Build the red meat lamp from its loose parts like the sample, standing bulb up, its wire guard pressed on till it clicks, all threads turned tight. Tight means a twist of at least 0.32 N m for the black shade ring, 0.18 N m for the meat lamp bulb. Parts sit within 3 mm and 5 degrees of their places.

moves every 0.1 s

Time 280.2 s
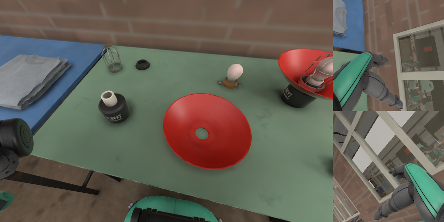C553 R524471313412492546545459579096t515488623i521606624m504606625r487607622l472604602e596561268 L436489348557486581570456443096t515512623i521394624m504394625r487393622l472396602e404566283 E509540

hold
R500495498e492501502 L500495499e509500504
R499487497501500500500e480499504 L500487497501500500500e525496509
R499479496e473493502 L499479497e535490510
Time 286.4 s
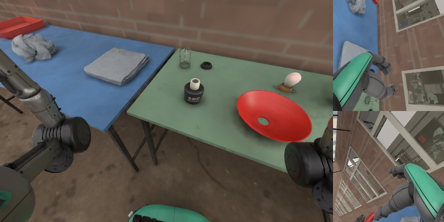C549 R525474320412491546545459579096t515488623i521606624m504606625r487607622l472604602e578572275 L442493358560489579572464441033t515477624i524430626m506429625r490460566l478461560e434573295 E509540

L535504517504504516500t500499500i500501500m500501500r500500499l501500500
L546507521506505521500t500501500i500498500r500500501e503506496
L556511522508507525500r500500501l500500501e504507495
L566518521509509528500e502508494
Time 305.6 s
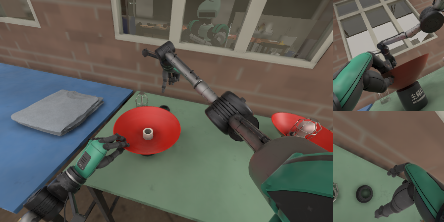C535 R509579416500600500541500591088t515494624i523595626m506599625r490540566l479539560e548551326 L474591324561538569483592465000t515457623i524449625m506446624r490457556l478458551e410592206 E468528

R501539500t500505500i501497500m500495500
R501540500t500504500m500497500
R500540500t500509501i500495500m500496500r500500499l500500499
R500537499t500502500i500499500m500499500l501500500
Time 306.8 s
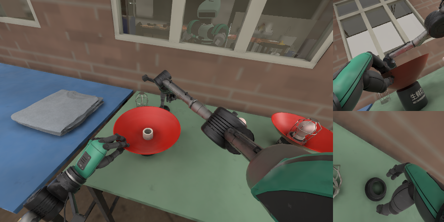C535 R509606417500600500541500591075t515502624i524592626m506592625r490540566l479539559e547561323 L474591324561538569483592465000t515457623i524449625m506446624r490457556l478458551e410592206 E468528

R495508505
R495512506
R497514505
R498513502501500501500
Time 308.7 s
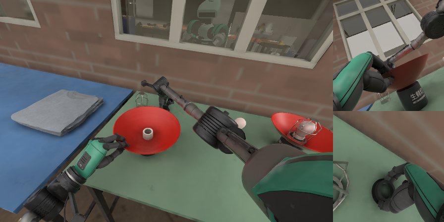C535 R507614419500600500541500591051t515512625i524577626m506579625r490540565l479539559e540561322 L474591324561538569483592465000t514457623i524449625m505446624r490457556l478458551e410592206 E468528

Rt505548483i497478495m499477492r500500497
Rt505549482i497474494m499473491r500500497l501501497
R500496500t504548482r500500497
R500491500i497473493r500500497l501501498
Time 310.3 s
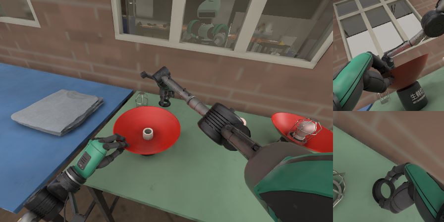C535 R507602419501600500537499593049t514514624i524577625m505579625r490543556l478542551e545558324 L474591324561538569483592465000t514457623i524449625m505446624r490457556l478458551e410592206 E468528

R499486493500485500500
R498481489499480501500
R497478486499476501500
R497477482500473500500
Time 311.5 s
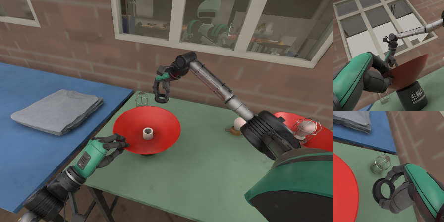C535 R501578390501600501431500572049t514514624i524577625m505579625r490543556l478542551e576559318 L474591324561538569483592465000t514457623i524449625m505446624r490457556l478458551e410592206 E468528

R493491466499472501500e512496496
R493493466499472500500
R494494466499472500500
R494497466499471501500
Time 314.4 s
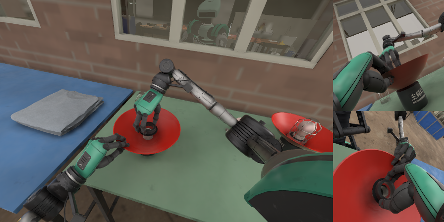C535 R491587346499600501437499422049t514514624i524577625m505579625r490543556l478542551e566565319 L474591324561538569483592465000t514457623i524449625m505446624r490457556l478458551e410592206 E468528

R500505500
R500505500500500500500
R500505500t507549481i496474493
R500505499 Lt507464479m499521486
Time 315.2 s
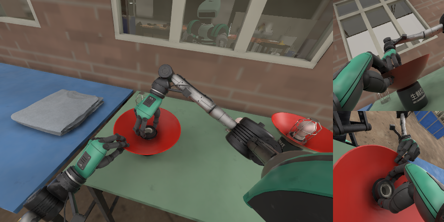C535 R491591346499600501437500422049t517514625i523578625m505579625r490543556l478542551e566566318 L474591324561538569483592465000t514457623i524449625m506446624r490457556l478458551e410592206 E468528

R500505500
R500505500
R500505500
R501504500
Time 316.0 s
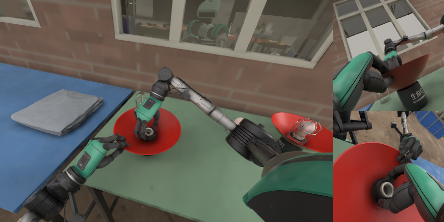C535 R491594346499600501437500422049t516514625i523578625m507579626r490543556l478542551e566567318 L474591324561538569483592465000t514457623i524449625m506446624r490457556l478458551e410592206 E468528

hold
hold
hold
R499501500500513500500
R499502500500528500500
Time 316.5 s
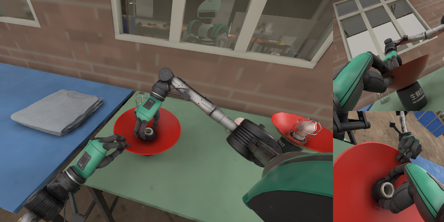C535 R491594346499600501431500427049t514514624i523578625m506579626r490543556l478542551e568567317 L474591324561538569483592465000t514457623i524449625m506446624r490457556l478458551e410592206 E468528

R500503499500542500500
R500503499500551500500
R500503500500555499500
R499503501500556499500
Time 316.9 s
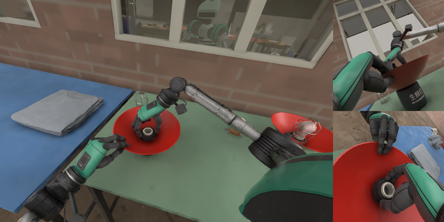C535 R490594346500600501402500480049t512515624i523578625m506580626r490543556l478542551e583567311 L474591324561538570483592465000t514457623i524449625m506446624r490457556l478458551e410592206 E468528

R499503501500556500500
R500503501500556500500
R500503501500556499500t508549481m500473491
R499503501500556499500
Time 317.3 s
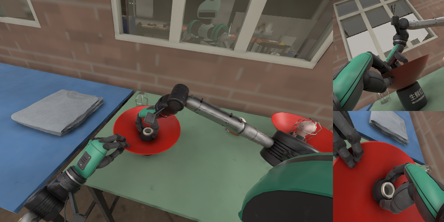C535 R490594347500600500419500559049t512515624i523578625m506580626r490543556l478542551e587568308 L474591324561537570483592465000t514457623i524449625m506446624r490457556l478458551e410592206 E468528

R500503501501556499500
R500503501500553498500
R500502500500536498500
R500502500500516499500
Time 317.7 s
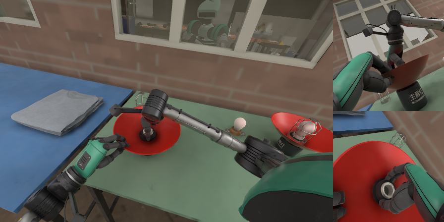C535 R490594347500600500487500599049t514514624i523577625m507579626r490543556l478542551e573576311 L474591324561537570483592465000t514457623i524449625m506446624r490457556l478458551e410592206 E468528

R501502500500505499500
Lt508464478
hold
hold
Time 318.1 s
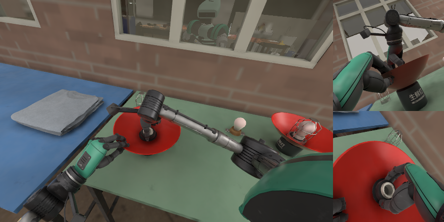C535 R490594347501600500492500600049t514514624i523577625m507579626r490543556l478542551e571577311 L474591324561538570483592465000t514457623i524449625m506446624r490457556l478458551e410592206 E468528

Rt503527495i499487498m499486497
Rt501500500i500500501m500499500
R500501499t500499500i500501500m500501500
R500500499499499500500t500499500i499501500m501501500
R500498499499489500500t500499500i499502500m501502500
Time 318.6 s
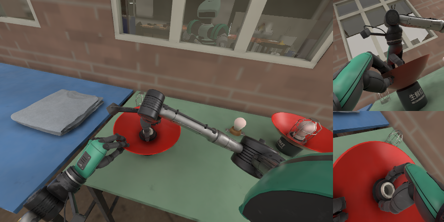C535 R490594347501600500491500600054t514511624i523580626m507582626r490543556l478542551e571577311 L474591324561538570483592465000t514457623i524449625m506446624r490457556l478458551e410592206 E468528

R501495500500477500500t500498500i500502500m500502500
R501495500499464500500t500492499i500508499m499507499r500498503l501498502
R501497499499453501500t501490499i500513499m499512499r500497504l501498503
R501499499499448501500t501493500i500510500m499509500r500498506l500498505
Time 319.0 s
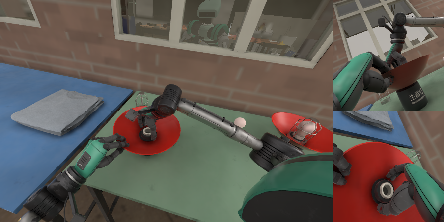C535 R490593347502600500436501576073t515503624i523591625m507591625r490540559l479540554e582571309 L474591324561538570483592465000t514457623i524449625m506446624r490457556l478458551e410592206 E468528

R501498500499447501500i501503500m500503500l500499504
R501497501499448502500t500500501m500498500
R500497501499448502500t500501500r500500502l501500502
R500497501499447502500r500500502
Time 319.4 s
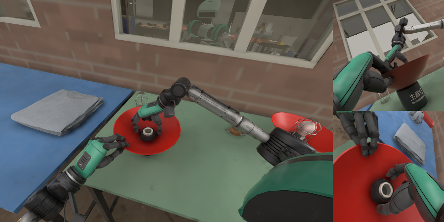C535 R490592347502600501400502508074t515502624i524591625m507591625r490540563l479539558e586566310 L474591324561538570483592465000t514457623i524449625m506446624r490457556l478458551e410592206 E468528

R500498500499447502500r500500502l500500502
R500500500499447502500r500500502
R500500500499449501500
R500500499499458500500r500500501
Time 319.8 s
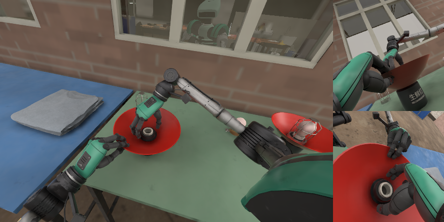C535 R490592347499600500418500443074t515502624i524591625m507591625r490540565l478539559e572567316 L474591324561538570483592465000t514457623i524449625m506446624r490457556l478458551e410592206 E468528

R500500499499470500500
R500500499500484500500
R500500500
R501500500500499499500
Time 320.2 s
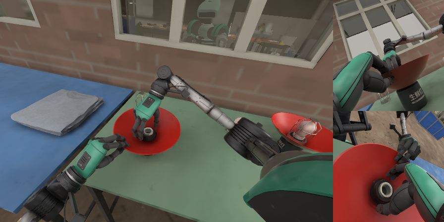C535 R490593347499600500437500422074t515502624i524591625m507591625r490540566l478539559e565567319 L474591324561538570483592465000t514457623i524449625m506446624r490457556l478458551e410592206 E468528

hold
hold
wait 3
R501500499
hold
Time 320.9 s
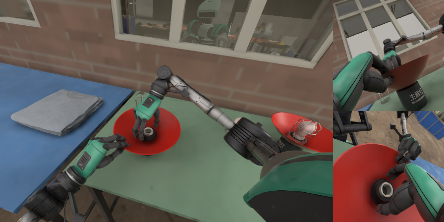C535 R491593347500600500438500422074t515502624i524591625m507591625r490540566l478539559e565566319 L474591324561538570483592465000t514457623i524449625m506446624r490457556l478458551e410592206 E468528

hold
hold
R500503501500501500500t500507500i500493500m500494500
R499505501t500512500i500488500m500489500
R499504500t500513500i500487500m500488500
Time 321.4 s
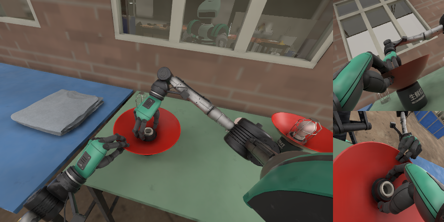C535 R491594347500600500437500423057t515511624i524582625m507583625r490540566l478539559e565567318 L474591324561538570483592465000t514457623i524449625m506446624r490457556l478458551e410592206 E468528

Rt500512500i500488500m500488500
Rt500499500i499499500m500498500
R501500500500503500500t501517498i499492499m499493498r500500499l501500499
R501501500500514500500t503536491i498483497m499484495r500500497l501500497
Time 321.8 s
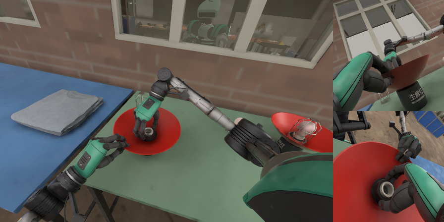C535 R491594347500600500433500425051t514513624i524579625m506579625r490540565l479539559e566567318 L474591324561538570483592465000t514457623i524449625m506446624r490457556l478458551e410592206 E468528

R500502500501527500500t505549483i498476495m499477492
R501502500501541499500r500500497l501500497
R501502500500551499500t506549482i497473494m500475492r500500497l501501498
R500503500500555500500t506548482l500501498 Lt509463478i492527483
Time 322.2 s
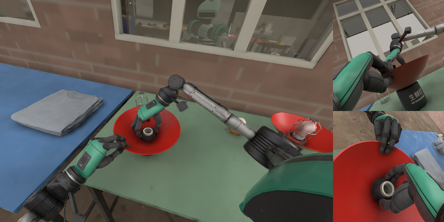C535 R491594347501600500404501471049t514515624i525579625m506579625r490540562l479539555e579568313 L474591324561538570483592465000t514457623i524449625m506446624r490457556l478458551e410592206 E468528

R500503500501556500500r500500497l500500498
R501503500501556500500t507549481l500500498
R501503500500555500500r500501497l500501498
R500503499500555499500
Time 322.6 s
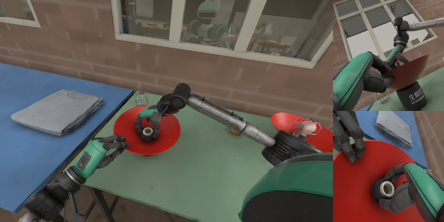C535 R491594347500600500419500559049t514515624i526579625m507579625r490541558l479540552e589566308 L474591324561537570483592465000t515457623i524449625m506446624r490457556l478458551e410592206 E468528

R500503500500556499500
R500503500501556499500i495473493r499501499l500501499
R500503500501553499500
R500503500500536499500
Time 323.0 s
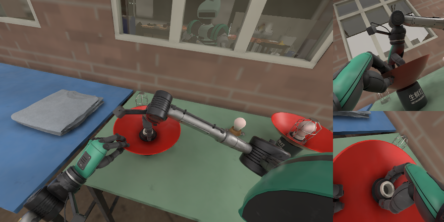C535 R490594347499600500484500599049t514515624i524579625m506579625r490542557l478542551e577575310 L474591324561537570483592465000t515457623i524449625m506446624r490457556l478458551e410592206 E468528

R500503500500516499500t507549481r500501499
R500503500500505498500
hold
hold
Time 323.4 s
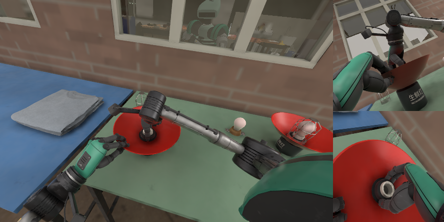C535 R490595347500600500492500600049t515515624i524579625m506579625r490542556l478542551e572577310 L474591324561537570483592465000t515457623i524449625m506446624r490457556l478458551e410592206 E468528

R500502500t504538489i498479496m500481495
Rt501514498i499493499m500493499
R500501500t500499500i500501500m500501500
R500500500500498500500t500499500m500501500
R500498500500489500500t500499500i500502500m500502500
R500496500500477500500t500499500i500502500m500502500
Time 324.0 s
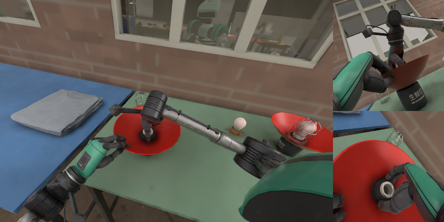C535 R490594347500600500489500599054t515512624i524580625m506581625r490542556l478542551e574576310 L474591324561538570483592465000t515458623i524449625m506446624r490457556l478458551e410592206 E468528

R501497499499464500500t500495499i500505500m500505500r500499501l500499501
R501499500499453500500t500490499i500509500m500510500r500499504l500498504
R501499500499448501500t500494500i499507500m500507500l500499503
R501498500499447502500t500499500i499502500m501502500r500499507l501499505
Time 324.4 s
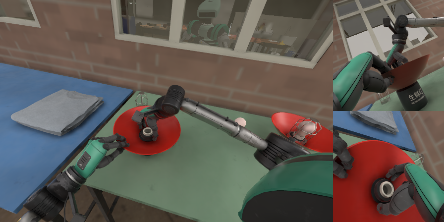C535 R491594347501600500429501570071t515503624i524589625m506589625r490541560l478540554e586569308 L474591324561538570483592465000t515458623i524449625m506446624r490457556l478458551e410592206 E468528

R500498500499448502500i500498500m501498500l501499504
R500498501500448502500t500502500i500498500r500499504l501499504
R500499501500447501500m500499500r500500502l500500502
R499499501499447501500
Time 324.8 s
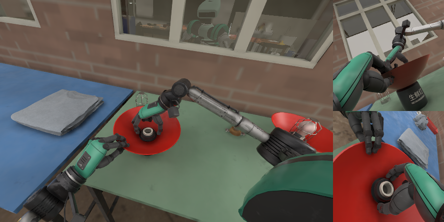C535 R491593347501600501400501509067t515505624i524587625m507588625r490540565l479539559e585566310 L474591324561538570483592465000t515458623i524449625m506446624r490457556l478458551e410592206 E468528

R499501500499447501500l500500501
R499502500499449501500
R499501499499458501500
R500500499499470500500
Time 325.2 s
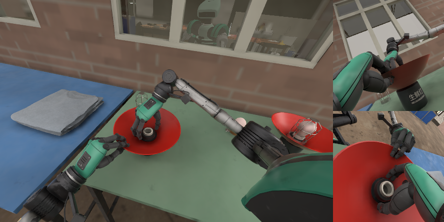C535 R490594347499600500426500433067t515506624i524587625m507588625r490540566l479539560e569567317 L474591324561538570483592465000t515458623i524449625m506446624r490457556l478458551e410592206 E468528

R501500499500484499500
R500500500
R500500500500499500500
hold
